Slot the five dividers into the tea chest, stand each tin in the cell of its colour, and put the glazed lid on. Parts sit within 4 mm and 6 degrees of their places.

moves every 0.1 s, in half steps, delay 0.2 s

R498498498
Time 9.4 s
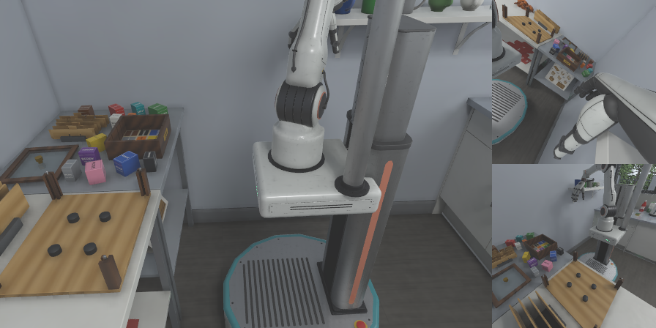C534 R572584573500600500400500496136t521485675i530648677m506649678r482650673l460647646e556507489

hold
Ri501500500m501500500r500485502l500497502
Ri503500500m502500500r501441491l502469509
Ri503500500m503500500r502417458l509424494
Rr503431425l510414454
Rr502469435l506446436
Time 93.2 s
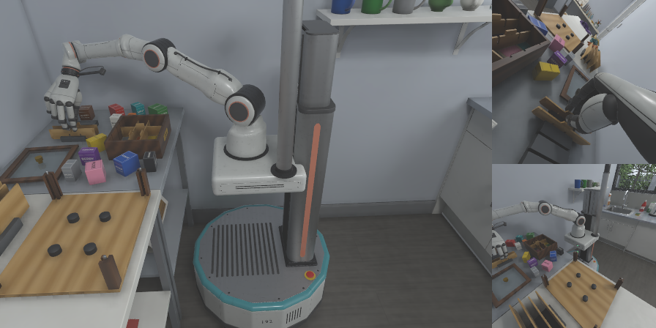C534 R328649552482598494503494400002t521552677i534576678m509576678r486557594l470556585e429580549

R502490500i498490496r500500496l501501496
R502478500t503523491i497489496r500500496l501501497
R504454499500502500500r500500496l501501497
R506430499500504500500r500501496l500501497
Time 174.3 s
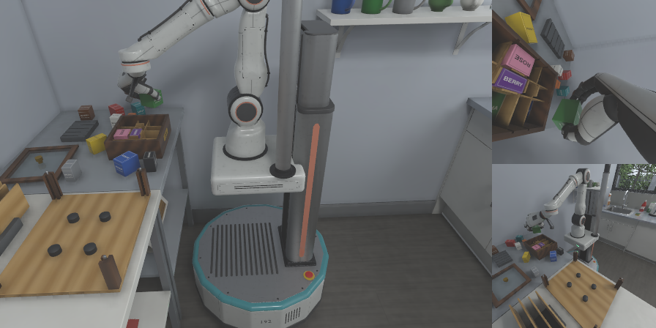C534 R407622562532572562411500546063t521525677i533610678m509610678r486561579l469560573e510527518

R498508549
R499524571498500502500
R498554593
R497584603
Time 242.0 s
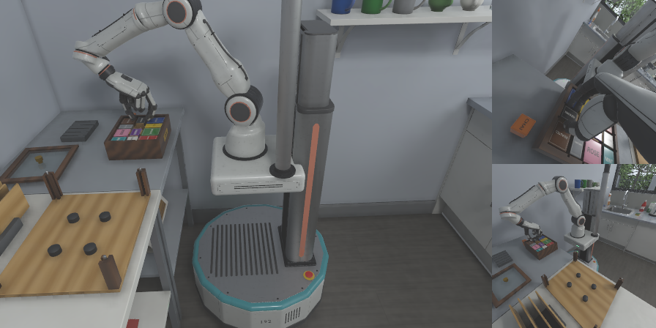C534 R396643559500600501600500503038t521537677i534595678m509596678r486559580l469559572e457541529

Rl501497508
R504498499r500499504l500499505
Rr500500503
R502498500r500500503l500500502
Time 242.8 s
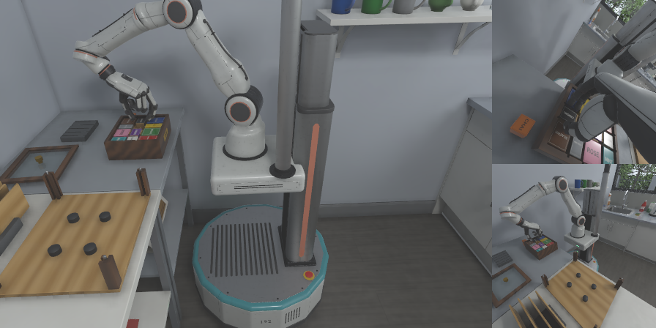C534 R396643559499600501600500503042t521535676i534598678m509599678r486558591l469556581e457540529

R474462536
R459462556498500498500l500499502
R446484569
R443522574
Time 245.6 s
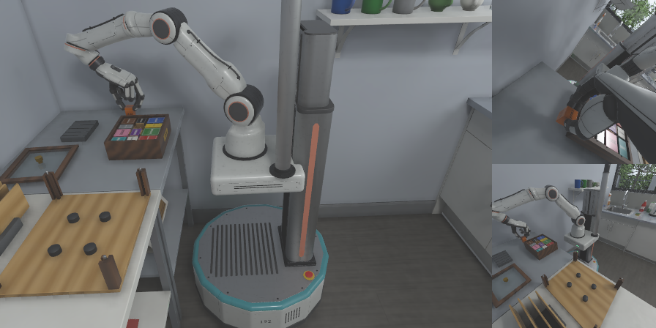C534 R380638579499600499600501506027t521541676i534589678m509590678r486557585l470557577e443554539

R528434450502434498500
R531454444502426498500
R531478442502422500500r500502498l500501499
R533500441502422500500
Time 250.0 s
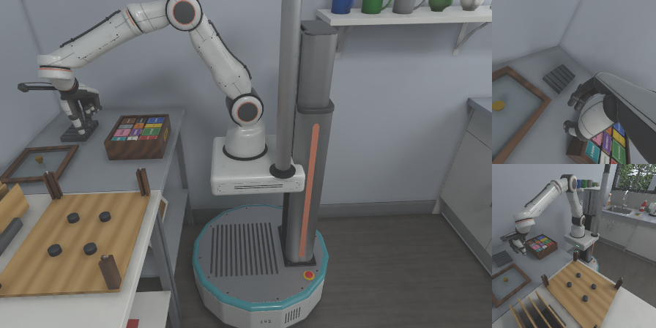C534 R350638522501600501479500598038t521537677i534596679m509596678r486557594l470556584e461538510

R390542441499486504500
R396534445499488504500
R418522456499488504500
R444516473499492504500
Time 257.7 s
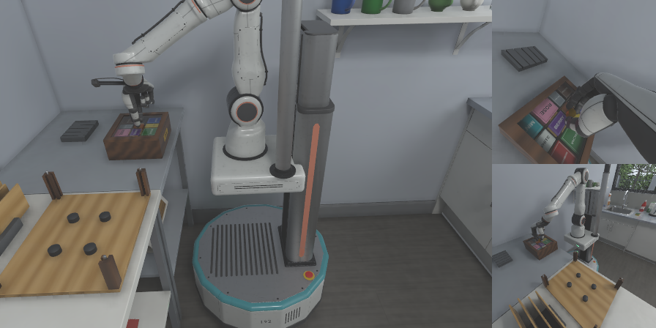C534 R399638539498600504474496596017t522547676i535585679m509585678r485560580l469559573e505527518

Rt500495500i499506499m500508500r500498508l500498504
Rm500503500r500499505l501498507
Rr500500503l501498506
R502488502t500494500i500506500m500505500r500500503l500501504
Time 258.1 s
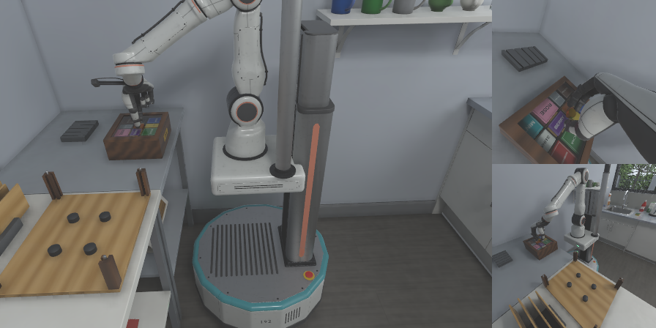C534 R399638539498600504474496596034t521539676i534594678m509594678r486557585l469558577e505527518

R502472502t500490500i500510500m500509500l501500503
R500442500r500500503
R500412500r500500503
R500398500r500500503l501499501
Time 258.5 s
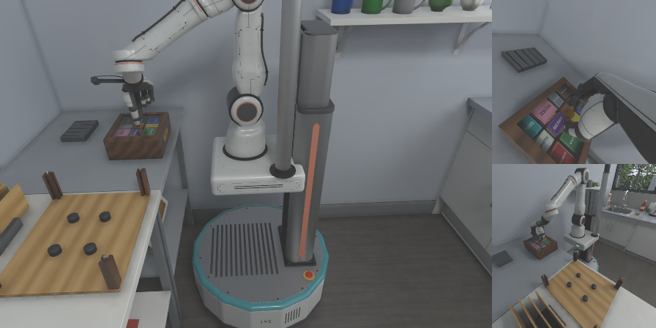C534 R399635539498600504474496596044t521534677i534599678m509599678r486557589l469557582e506527518

R502406502500500500500r500500503
R500432502
R500462502
R500486500
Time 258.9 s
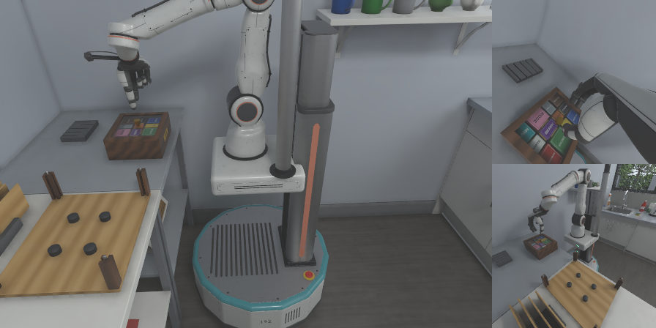C534 R399617539497600504474495596053t521529676i534604678m509603678r486557593l470556584e514528519

hold
hold
R500502502
hold
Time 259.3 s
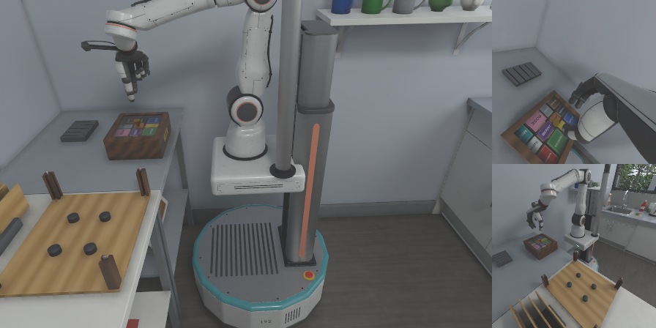C534 R399610539497600504474495596053t521529676i534604678m509603678r486557594l470555585e515528519

hold
hold
hold
hold
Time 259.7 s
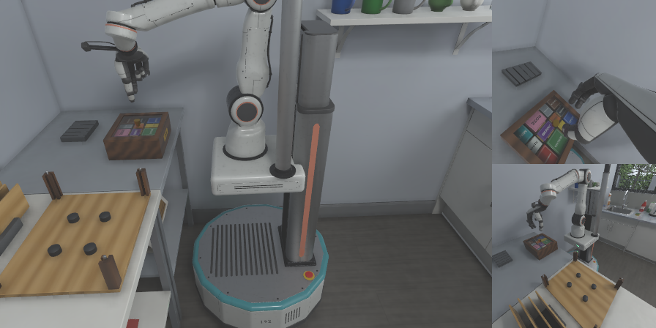C534 R399610539497600504474495596053t521529676i534604678m509603678r486557594l470555585e515528519

hold
hold
hold
hold
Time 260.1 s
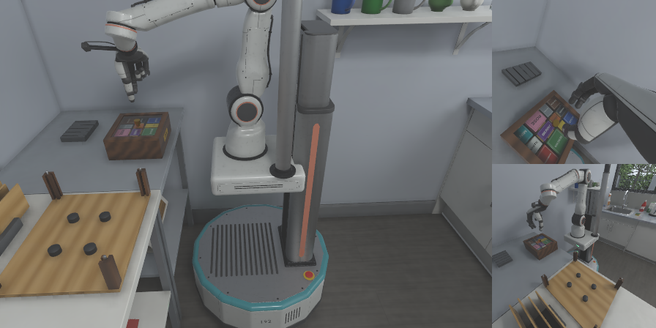C534 R399610539497600504474495596053t521529676i534604678m509603678r486557594l470555585e515528519

hold
hold
hold
hold
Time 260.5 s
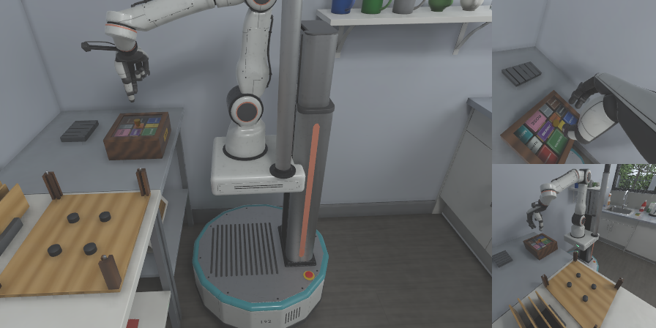C534 R399610539497600504474495596053t521529676i534604678m509603678r486557594l470555585e515528519

done
